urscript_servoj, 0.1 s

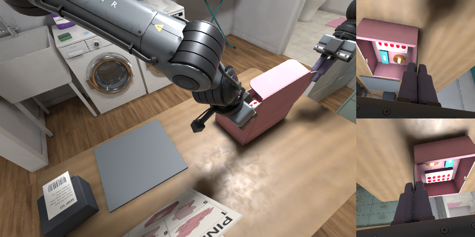R joints 54 43 -85 85 -48 3 30, 469 -136 1039, 1 53 -84, -100 -3 -4, 5. L joints 62 50 -100 91 -37 7 36, 454 185 1035, 5 -53 -85, 100 4 4, 6. Torso joints 786. Base. Camera 658 -411 1418, -60 26 -76, 49 87 -9
servoj([0.9501, 0.7466, -1.4779, 1.4877, -0.8407, 0.0500, 0.5289]) # right
rq_move(241) # right
servoj([1.0827, 0.8782, -1.7372, 1.5820, -0.6501, 0.1141, 0.6368]) # left
rq_move(239) # left
set_torso([0.786])
set_base([0.000, 0.000, 0.0000])

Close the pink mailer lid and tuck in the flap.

servoj([0.8874, 0.7912, -1.4447, 1.5781, -0.7749, -0.0488, 0.6404]) # right
rq_move(255) # right
servoj([1.0333, 0.9233, -1.7058, 1.6590, -0.5947, 0.0199, 0.7418]) # left
rq_move(255) # left
set_base([0.000, 0.000, 0.0001])
